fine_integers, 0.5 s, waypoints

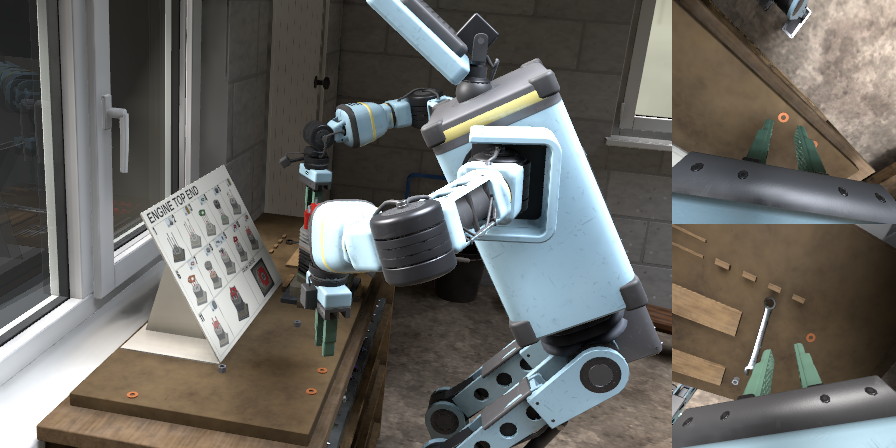R 522 -398 109, 2 1 -100, 59 -81 0, 30. L 335 311 79, -1 -1 -100, -50 86 0, 30. Base. Camera 128 1473 665, 16 -94 -29, -98 -19 7
52156,-39839,10946,-29810,-9795,-364,2969,33465,31097,7877,8181,-30238,49,3048,0,0,0

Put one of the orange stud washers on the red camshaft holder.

54010,-44808,7721,-30389,-8177,-156,2969,33466,31093,7849,8177,-30233,44,3048,4,-1,0
